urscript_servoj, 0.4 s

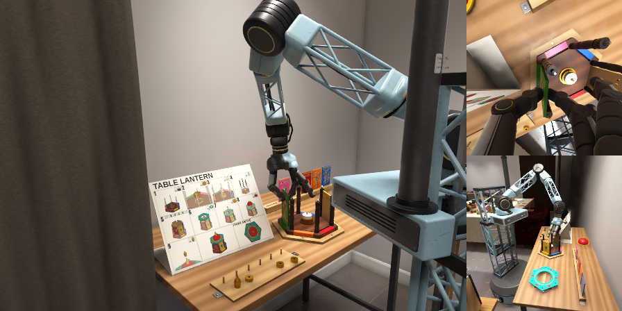R joints -67 54 -57 119 57 46 70, 572 182 948, -2 -12 -99, -10 -99 12, 0, tips 0 -12 176, 30 94 177, 0 11 178, -30 98 176. Torso joints 602. Base. Camera -551 699 1377, 94 -26 -21, -27 -96 -2
servoj([-1.1714, 0.9377, -1.0015, 2.0844, 0.9995, 0.7943, 1.2146])
rq_move(255)
set_thumb([0.000, -0.012, 0.176])
set_index([0.030, 0.094, 0.177])
set_middle([0.000, 0.011, 0.178])
set_ring([-0.030, 0.098, 0.176])
set_torso([0.602])
set_base([0.000, 0.000, 0.0000])

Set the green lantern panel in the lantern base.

servoj([-1.1413, 0.9195, -0.9828, 2.1042, 1.0204, 0.7714, 1.1611])
set_thumb([0.000, -0.003, 0.172])
set_middle([0.000, -0.007, 0.170])
set_base([0.000, 0.000, -0.0001])
